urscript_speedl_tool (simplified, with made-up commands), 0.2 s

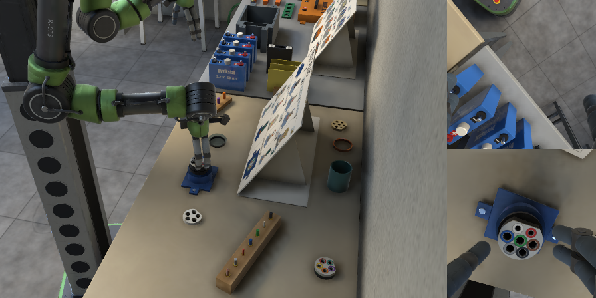R -69 867 1027, 1 100 -1, 22 -1 -98, 65, tips 0 -41 145, 12 40 147, -12 40 147. L -138 760 1595, 0 100 0, -56 0 83, 126, tips 0 75 145, 12 -74 147, -12 -74 147. Base. Camera 1802, 0 64 77, 100 0 0

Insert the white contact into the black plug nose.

right: speedl(in_tool([0.063, 0.147, -0.042, -0.04, -0.02, 0.41]), a=5)
right: rq_move(171)
right: set_thumb([0.000, 0.040, 0.000])
right: set_index([0.000, -0.040, 0.000])
right: set_middle([0.000, -0.040, 0.000])
left: speedl(in_tool([0.000, 0.000, 0.000, 0.00, 0.00, 0.00]), a=5)
left: rq_move(0)
left: set_thumb([0.000, 0.000, 0.000])
left: set_index([0.000, 0.000, 0.000])
left: set_middle([0.000, 0.000, 0.000])
set_base([0.000, 0.000, 0.00])
